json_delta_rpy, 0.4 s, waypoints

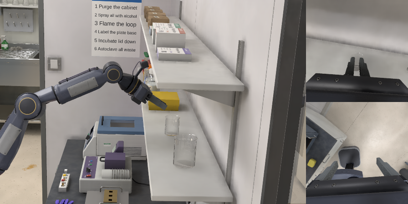R 420 -201 1239, 0 0 -100, 0 -100 0, 110. L 414 746 1416, 52 65 -55, 78 -62 0, 13. Camera 1479 -525 1904, -63 72 -28, 74 67 4

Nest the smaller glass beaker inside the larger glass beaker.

{"right": {"position": {"x": 0.3, "y": 0.2, "z": -0.1}}, "left": {"position": {"x": 24.7, "y": 26.3, "z": -23.2}, "rotation": {"roll": 2.9, "pitch": -2.2, "yaw": 4.5}}}
